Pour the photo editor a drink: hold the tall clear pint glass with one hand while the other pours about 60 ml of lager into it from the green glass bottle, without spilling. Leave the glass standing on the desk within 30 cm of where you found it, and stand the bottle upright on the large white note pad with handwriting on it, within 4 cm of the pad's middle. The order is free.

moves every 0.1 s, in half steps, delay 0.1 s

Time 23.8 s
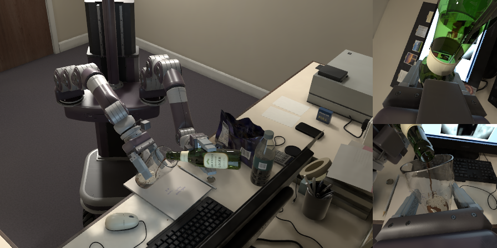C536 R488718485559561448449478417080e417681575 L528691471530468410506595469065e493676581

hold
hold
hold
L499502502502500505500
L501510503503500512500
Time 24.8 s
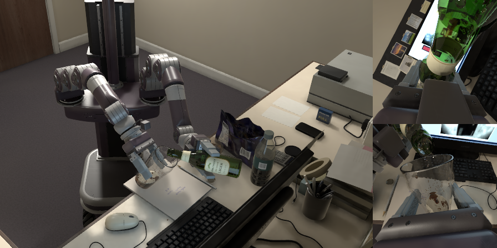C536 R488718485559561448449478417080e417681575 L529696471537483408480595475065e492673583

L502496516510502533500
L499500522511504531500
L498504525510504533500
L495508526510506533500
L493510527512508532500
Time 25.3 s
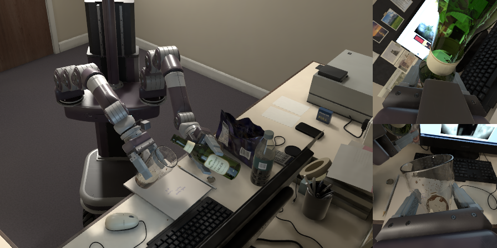C536 R488718485559561448449478417080e417681575 L529698475536502407453587484065e491666589

R497492497500502496500 L490512528513508530500
R496490489497504492500 L485510529512508532500
R496490483495506487500 L482512527512508532500
R497490477493508482500 L479514528512510532500
R496490470492508477500 L475516528512510532500
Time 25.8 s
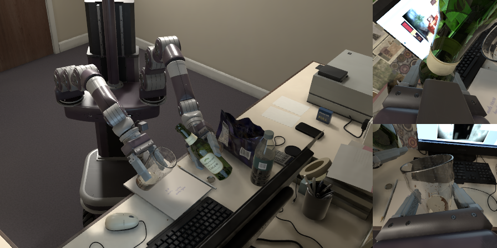C536 R488717482562556444445481419080e417682574 L526702482525523406428570498065e491659596

R495492465491510474500 L471514527513510530500
R494496465491510474500 L466514524513510530500
R494502465491510474500 L463516525513510530500
R494506465490510474500 L457518523512512532500
R494512465490510474500 L451518522512512532500
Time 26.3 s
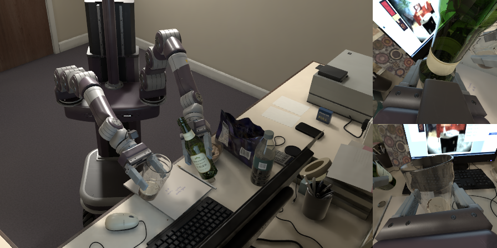C536 R487718471568534434433490426080e415689570 L518707490506540409411543513065e492653601

R493518466491510474500 L447520521513512530500
R492524468492510477500 L442520518513512530500
R493530475493508482500e505566485 L436524516512514532500e500504496
R495532482494506484500e502562490 L431530514513514530500
R495528491496504489500e503550493 L433536508512512527500
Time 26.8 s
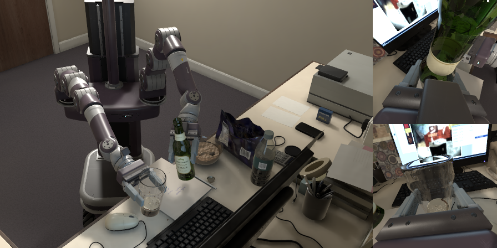C536 R486725463567516427427499432080e416705566 L503714494484550415405514526065e491653601

R496522498498502495500e502534494 L439540504509510524500
R497514501 L455538502506506516500
R498514504 L472534503503504508500
L486524503
L492516503
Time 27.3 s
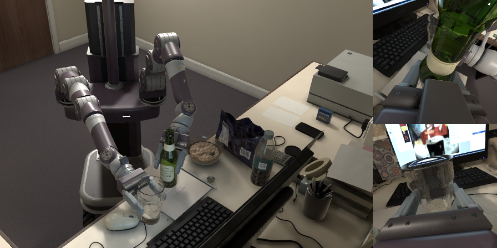C536 R486730462567514427426500433080e416710565 L493724494473552419405501532065e491656597

L495508502
hold
L498496504502500501500
L498496504
hold
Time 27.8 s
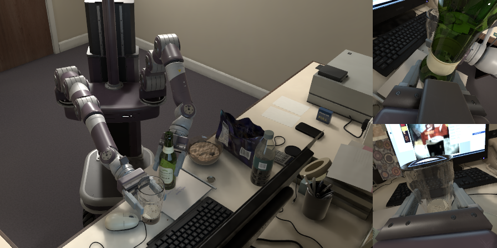C536 R486730462567514427426500433080e416711565 L493726494473552419405500532065e491657596

hold
hold
L499498502
hold
hold
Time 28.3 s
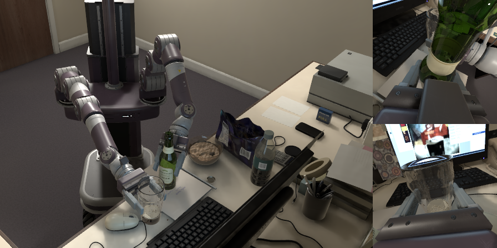C536 R486730462567514427426500433080e416711565 L493726494473552419405500532065e491657596

L497496501
hold
hold
R497496503500500500500
hold
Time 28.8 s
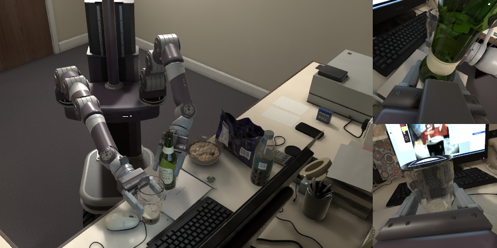C536 R486730462567514427426500433080e416711565 L493726494473552419405500532065e491657596

hold
hold
R498498504500500500514 L499498502498500499529
hold
hold
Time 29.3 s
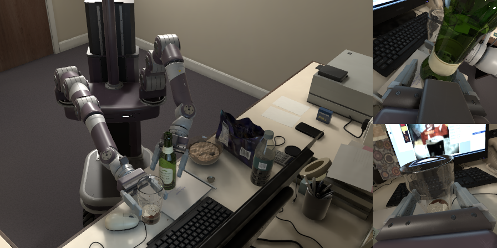C536 R486730462567514427426500433094e416711565 L493726494473551419405500532094e491657596

hold
R495496507 L498496506
R487496516 L502490516
R475494526 L507480529
R463490541 L511470544
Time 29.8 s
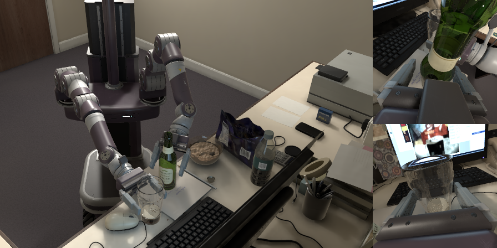C536 R484730464567514427426500433094e415706567 L494724497473551419405500532094e491655599

R454488552 L516464555
R448488560 L517458562
R444488563 L520456565
R449488558 L517460562
R458490547 L515466552
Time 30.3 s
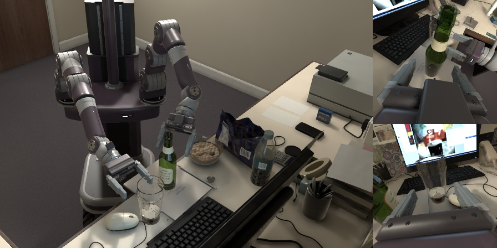C536 R470727479566514426426500433094e406690579 L499714513473551418405501532094e490647613

R470494535 L510476537
R482496523 L505486524
R491498511 L502492512
hold
hold
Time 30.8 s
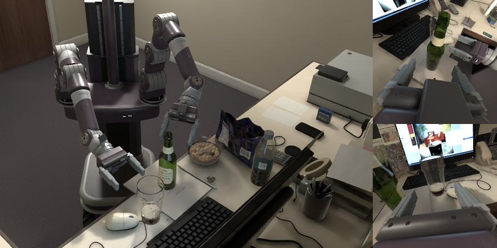C536 R466726484566514427426500433094e403686583 L501711519473552419405501532094e489645618

hold
hold
hold
R498498499
hold
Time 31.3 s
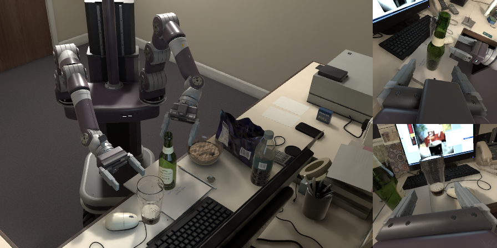C536 R466726484567514427426500433094e403686583 L501711518473552419405501532094e489645618

hold
R499496502 L499498502499500502500
hold
L499498502500500500500
hold
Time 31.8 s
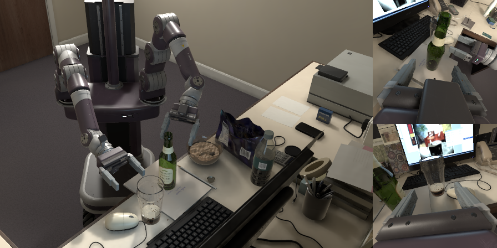C536 R466726484567514427426500433094e403686583 L501711518473551419405500532094e489645618

hold
hold
hold
hold
hold
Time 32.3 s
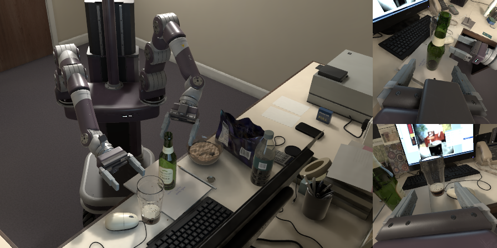C536 R466726484567514427426500433094e403686583 L501711518473551419405500532094e489645618

hold
hold
hold
hold
hold
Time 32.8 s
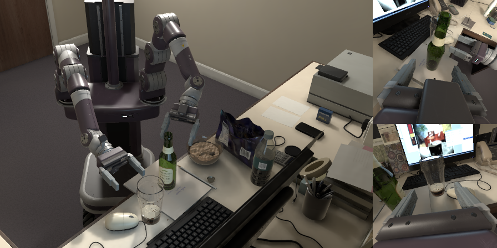C536 R466726484567514427426500433094e403686583 L501711518473551419405500532094e489645618

hold
hold
hold
hold
hold
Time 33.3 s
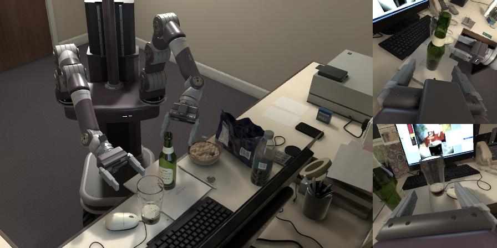C536 R466726484567514427426500433094e403686583 L501711518473551419405500532094e489645618

done
